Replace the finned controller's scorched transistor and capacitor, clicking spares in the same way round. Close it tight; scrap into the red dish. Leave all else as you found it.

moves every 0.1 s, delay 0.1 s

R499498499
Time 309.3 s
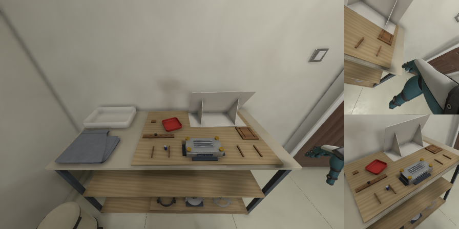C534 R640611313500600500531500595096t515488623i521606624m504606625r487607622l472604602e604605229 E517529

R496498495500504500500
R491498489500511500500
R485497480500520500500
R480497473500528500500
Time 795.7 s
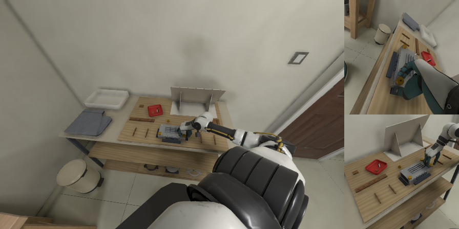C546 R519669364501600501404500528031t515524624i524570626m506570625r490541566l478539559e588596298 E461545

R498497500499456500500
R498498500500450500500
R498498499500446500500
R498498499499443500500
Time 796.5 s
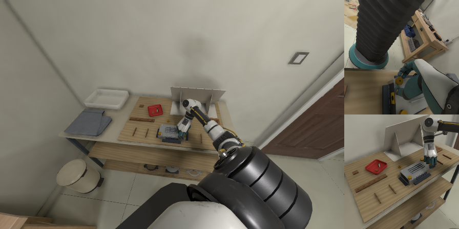C546 R519669365499600500438499422031t515524624i524570626m506570625r490541566l478539559e557611311 E461545

hold
hold
Ri500498500m500499500
R499499499500501499500t500504500i500494500m500495500
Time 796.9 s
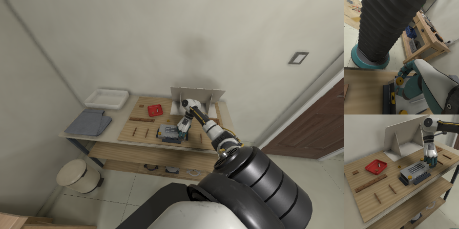C546 R519669365499600500439499421031t515524624i524570626m506570625r490541566l478539559e556611312 E461545

R500499499500502499500i500494500
R500499499500504499500t500504500i500494499m500495500
R500498499500505500500t500503500m500495500
R500498498500507500500t500503500i499499499
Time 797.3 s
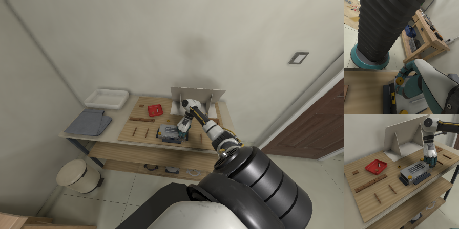C546 R519669365500600500436500423022t515528624i524564626m506565625r490541566l478539559e556611312 E461545

R500498499500512500500t500504500i499499500m500499500
R500499499501528500500t500506498i499497499m500497498
R501499499501543500500t502518494i499490497m499490496r500500498l501500498
R501498498500551500500t504529488i498483494m499484492r500500497
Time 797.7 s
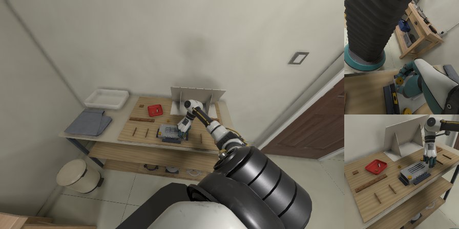C546 R519669365501600500422500437019t515530624i524564625m506564626r490541566l478539559e563609309 E461545

R501498498500553500500t505531487i497482494m499482492l501500497
R500498498501549501500r500500497
R500498498501543501500r500500497l500500498
R499498499501538501500t505528488l500500498
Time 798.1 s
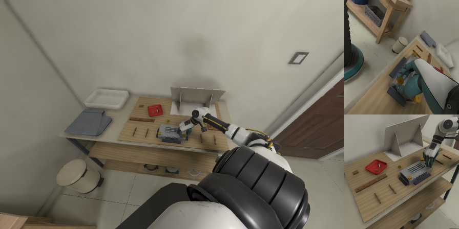C546 R519669365501600500400501501015t514533623i524562625m506563625r491540562l479539556e583599302 E461545

R499498499500536500500t504525490i497485495m500484493r499500497l500501498
R499498499500535500500t504523491i497487495m500485493l501501498
R499498499501536500500t503520493i498488496m500487494r500501497l500501498
R499498499501538500500t503517494i498489496m500489495l500501498
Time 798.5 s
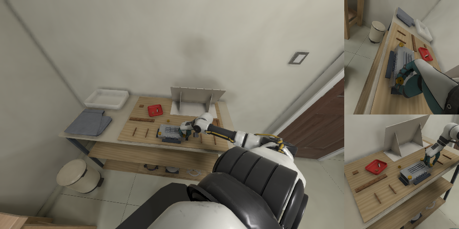C546 R519669364500600499416501555015t515532624i524562625m506563625r490540559l479540553e589599292 E461545

R499498499501542500500t502516494i498490496r500501498
R499499499500546499500t502516495i498490497r499501499l500501498
R499498499500551499500t502517494m500488495
R499498499500555499500t503522492i498487496m499486494r500502499
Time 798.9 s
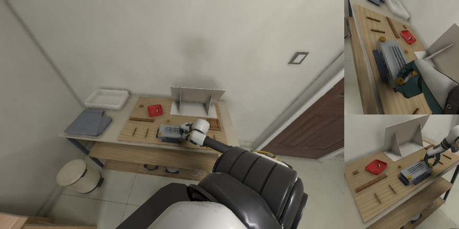C546 R519669364499600499453500588016t515532624i524562625m506563625r490542557l478541552e583610282 E461545

R499498499501558499500t503523492i497487495
R499498499500558499500
R499498500500558499500t502522492m500488494
R499499500499558498500
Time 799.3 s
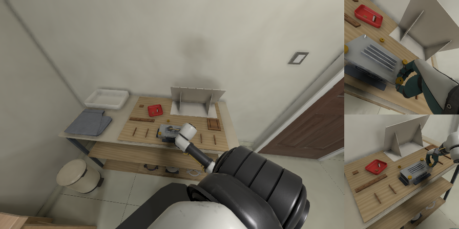C546 R519669364499600500528500596015t515532624i524562625m505561625r490543556l478542551e558628274 E461545

R499498500499558498500t502521493i498489496m501490496
R499498500500555499500
R499498500500538499500
R499498499500517499500t503520493i498490497m500490496
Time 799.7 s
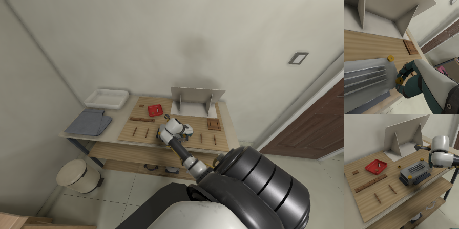C546 R520669365500600500588500548015t514531624i524561625m506561625r490543556l478542550e535632282 E461545

Rt504518494i498491497m499490496
Rt504517494i498492497
Rt504516495m500491496
R500498499500499500500t502509498i499495499m500495498
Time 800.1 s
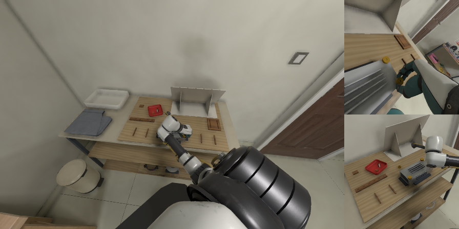C546 R519669364501600500594500535015t514531624i525561625m505561625r490543556l478542550e531632284 E461545

R499498499500497500500t500501500i500499500m501500500
R499498500500486500500t499498500i500502500m500502500
R499499499500466501500t499497500i500504500m500504500
R500499499500449501500t500494500i500507500m500507500r500499502l500499501
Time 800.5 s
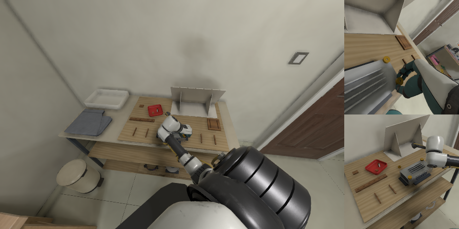C546 R519669365501600500591500541019t514529624i525563625m506564626r490543556l478542550e533632283 E461545

R501499498500442500500t500494500i499506500m500507500r500498504l500499503
R501498498501441500500t501497500m500504500r500496505l501498506
R500498498500440500500r500499506l500499504
R499498499500440500500
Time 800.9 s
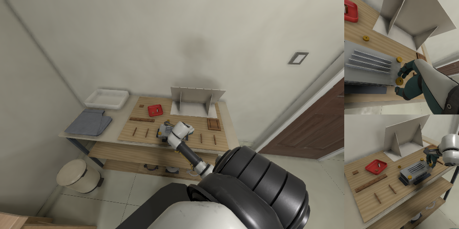C546 R520669365501600500540500591032t514523624i524569625m506571626r490541560l478540554e553630275 E461545

R499498500500441501500r500501503l500500502
R499499499500443501500r500500502
R498498499500449501500r500500502
R498498500500454501500l500500502
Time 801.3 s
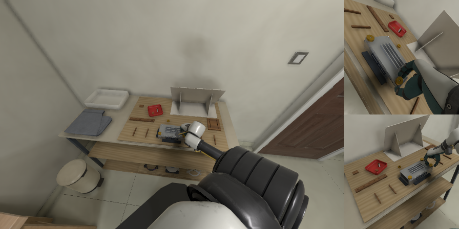C546 R519669365501600500461501592032t515523624i524569625m506571626r490541564l478540557e580614281 E461545

R499498500499458501500r500499501
R500499501499462501500
R500499501499464500500l501499501
R499498501500464500500
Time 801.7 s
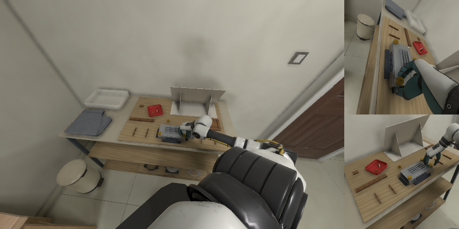C546 R519669364501600500417501555032t515523624i524569625m506571626r490540566l478540559e589599293 E461545

R499498500499462500500
R499498500499461501500m500499500
R498498500499458501500
R498498500499453500500
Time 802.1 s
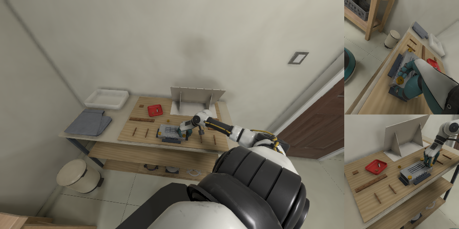C546 R520669365501600500400501507031t515523624i524569625m506570626r490540566l479539560e584598301 E461545

R498498499499448500500
R498498499499444500500
R498498499499448500500
R498498499499467499500
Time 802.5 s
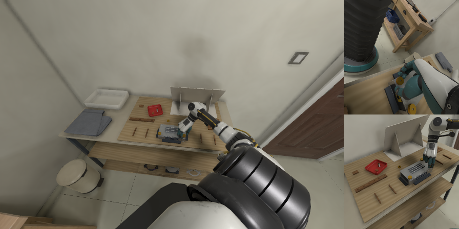C546 R519669365499600501424500435031t515523624i524569625m506569626r490540566l479539560e560610311 E461545

hold
hold
hold
hold
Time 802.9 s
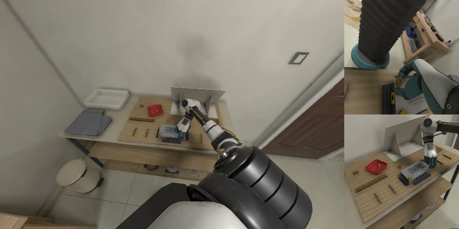C546 R519669365500600500439500421031t515523624i524569625m506569626r490540566l479539560e556611312 E461545

R499498499500500500500
R499498499t500505500i500495500m500494500
R499498499500501500500
R500498498500502500500i500495500m500494500
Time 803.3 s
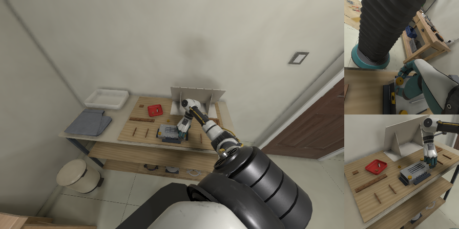C546 R519669365500600500438500421026t515526624i524567625m506566626r490540566l479539560e555611312 E461545

R501498498500504500500t500504500i500495500m500496500
R501499499501505500500t500504500
R500499499500508500500t500504500i500499500m500499499
R500499499500515500500t501508498i499495498m500494497l500500499
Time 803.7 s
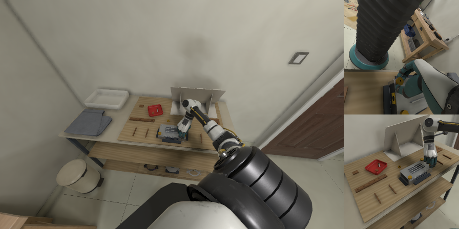C546 R519669365500600500434500425019t514530624i524563626m506563626r490540566l479539560e558611311 E461545

R500499499500531500500t503520493i498489496m500488495r500500497l500500498
R501498499501545500500t504526490i497486495m500485494l501500497
R501498498501552500500m499487494r500500497
R501498498500553500500t504523491m499487494r500500497l501501497
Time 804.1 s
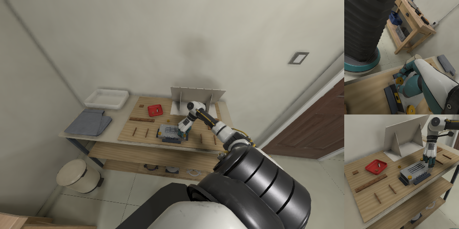C546 R519669365500600500411500454015t514532624i524563625m506562625r490540564l479539558e570607307 E461545

R500498498500548500500t504522491r500500497
R500498499500542500500t504521492r500500497l500500498
R500498498501537500500t504519493i499487496m500488495r500500497l500500498
R500498498501536500500l500500498
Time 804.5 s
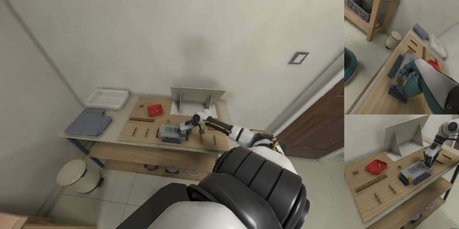C546 R519669365501600499402501517015t514532624i523563625m506562625r491540560l479540555e586597300 E461545

R499498498501536501500t503518493m500489495r500501498l500501498
R499498498501536501500t503517494i498488496
R499498498501539500500i497489496r499501499l500501499
R499498498500543499500r499501499l500501499
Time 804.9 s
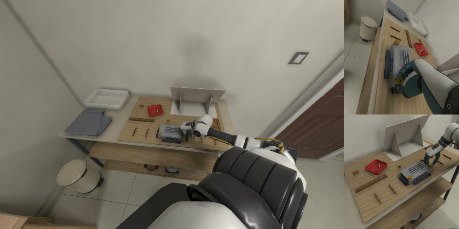C546 R519669364500600500426500567016t514532624i525563625m506562625r491540558l479540552e588603288 E461545

R499498498500547499500
R499498498500552499500
R499498499501556499500t504520493i498487496r500502499l500501499
R499498499501558499500t503521493m499488495
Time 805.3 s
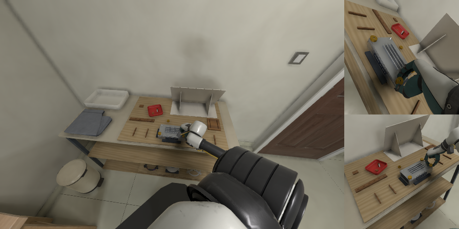C546 R519669364500600499473500596016t515532624i524563625m506561625r490541557l478541551e577617279 E461545

R498498499500559499500t503522492i498486495
R498498499500558499500
R498498500500558499500t502521492m500490495
R499498500500559499500i498487496m500490496
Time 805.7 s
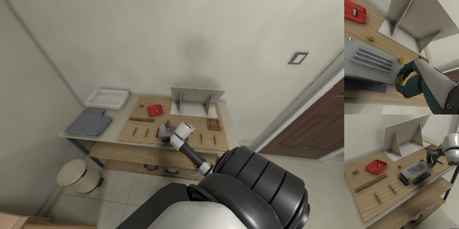C546 R519669365499600500549500587015t515531624i524563625m506560625r490543556l478542551e550631275 E461545

R499497500500553499500
R498497499500534499500
Rt504521493i498489497
hold
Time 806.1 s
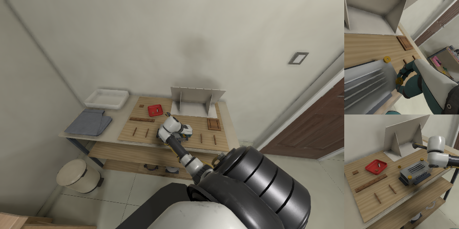C546 R520669364500600501593500537015t514531624i524562625m506561625r490543556l478542551e533632283 E461545

Rt504519494i498490496m499491496
Rt503517494i498491496m499492496
Rt503515495i498491497m500493497
hold
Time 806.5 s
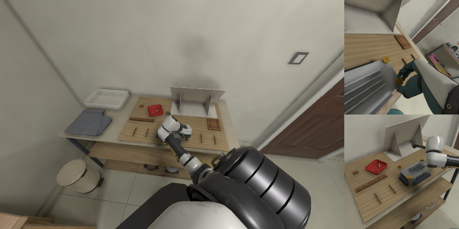C546 R519669364500600500594500535016t515531624i524563625m506561625r490543556l478542551e531632284 E461545

R499497500t503521493i498488496m500490496
Rt503522492i498487495m499489495
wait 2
R499497500500498500500t503515495i499491497m500493497
R499497500500493500500t501505499i500498499m500498499
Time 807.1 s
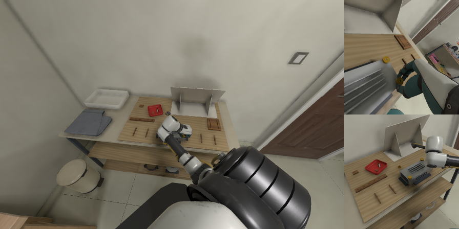C546 R519669365500600500594500535015t514531624i524562625m505560625r490543556l478542551e531632284 E461545

R499497499500474500500t500499500i500501500m500501500
R499497499500455500500t500497500i500503500m500503500
R500498499500443500500t500495500i499505500m500506500
R500499499500441500500t500493500i500506500m501508499r500498504l500499501
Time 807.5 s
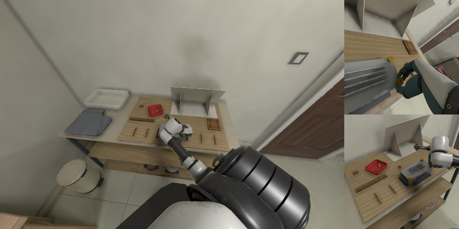C546 R519669365500600500571500570021t514528624i524565625m505564626r490543556l478542551e544632277 E461545

R500499498500441500500t500496500i500504500r500499504l501498505
R500499498500442500500m501503500r500500505l500498504
R500499498500441501500r500499505l501498506
R499499499499442501500r500499505
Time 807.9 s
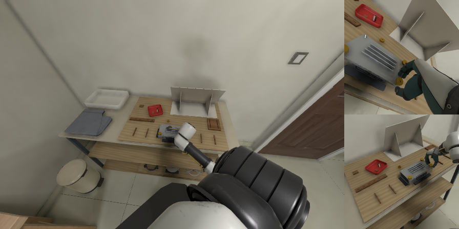C546 R519669365501600500508500600032t514524624i524570625m506571625r490542560l478540554e564626275 E461545

R499499499499447501500m500499500r500498503l501500504
R499499500500453501500r500500502l500500502
R500499500500457501500r500500501
R500499500499461500500
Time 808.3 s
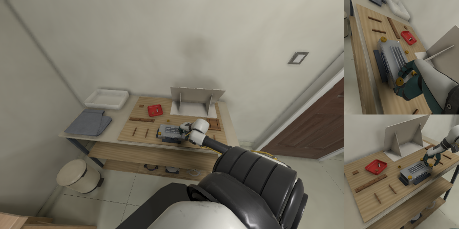C546 R519669364501600500438500579031t514523624i524570625m506570625r490540565l479539559e586607286 E461545

R501499501499464500500
R501499501499464500500
R501499501499463500500
R500499500499462500500
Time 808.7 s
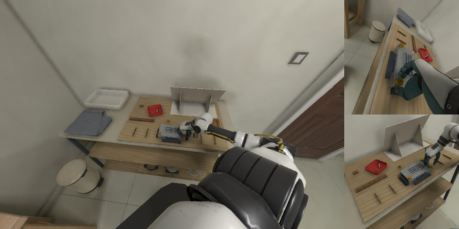C546 R519669365501600501407500538031t514523624i524570625m506570625r490540566l479539560e589596297 E461545

R499499500499460500500
R499498500499455500500
R499498500499450500500
R499498499499445500500
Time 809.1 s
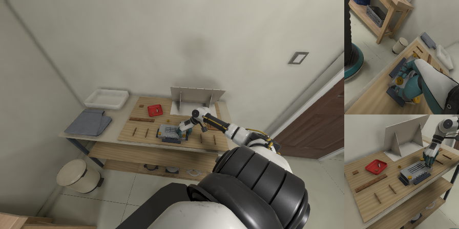C546 R519669365500600501401501483031t514523624i524570625m506570625r490540566l479539560e579602304 E461545

R498499499499444499500
R498498499499459499500
R498498498499480499500
hold
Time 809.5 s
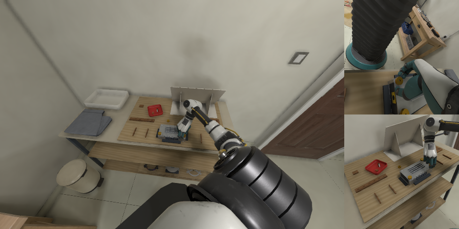C546 R519669365499600501435500424031t514523624i524570625m506570625r490540566l479539560e557611311 E461545

hold
hold
hold
hold
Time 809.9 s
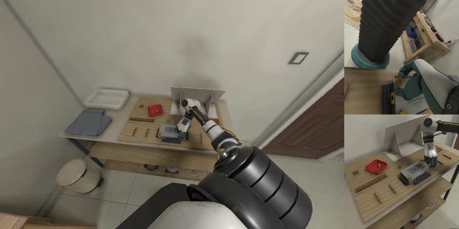C546 R519669365500600500439500421031t514523624i524570625m506570625r490540566l479539560e555611312 E461545

R500499499
hold
hold
hold
R501499498500501500500t501508500i500496500m500495500
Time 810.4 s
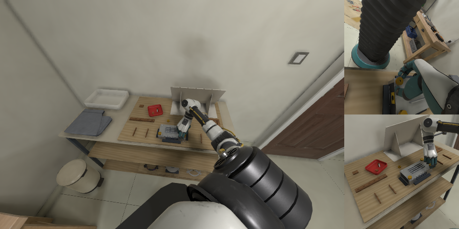C546 R519669365500600500439500421031t514523624i524570625m506570625r490540566l479539560e555611312 E461545

R501499498500503499500t501509500
R500499498500504499500t500503500i500496500m500495500
R500498499500504500500t500503500i500496500m500495500
R500498499500507500500t500498500i500496500m500501500
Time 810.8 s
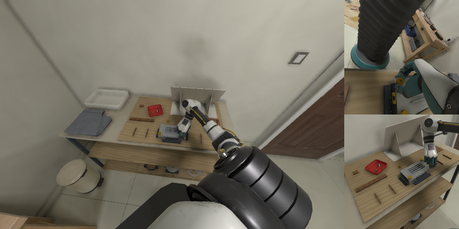C546 R519669364501600500436500423021t515529624i524565625m506565625r490540566l479539560e557611311 E461545

R500498499500512500500t500499500i500501500m500499500
R500499499500528500500t501511497i499496498m500493497r500500499l500500499
R500499499501543500500t502523492i498490497m499487495r500500497l501500497
R501498498501552500500t504532486i498484494m499482492
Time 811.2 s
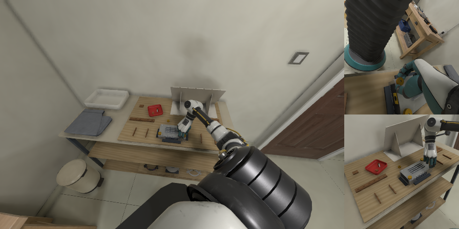C546 R520669364501600500422500437019t515530624i524564625m506565626r490540566l479539559e563609309 E461545

R501498498501553501500t504529487r500500497l501501497
R500498499500548501500t504529487i497484494m500482492r500500497l501500497
R499498499500542500500l500500498
R499498499501538500500r500500497l500500498
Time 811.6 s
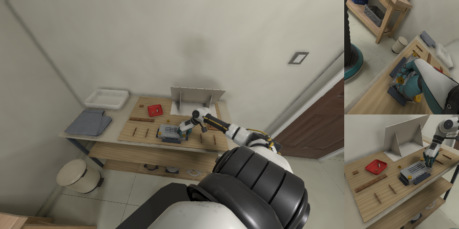C546 R520669364501600500400501501014t515534623i525562625m506564625r490540562l479540555e583599302 E461545

R499498498501536500500t504528488l500500498
R499498498501535500500t504527489i497485495m499483493r500501497l500501498
R499498499501536500500
R499498499501538500500t504524490i498487495m499484493l500501499
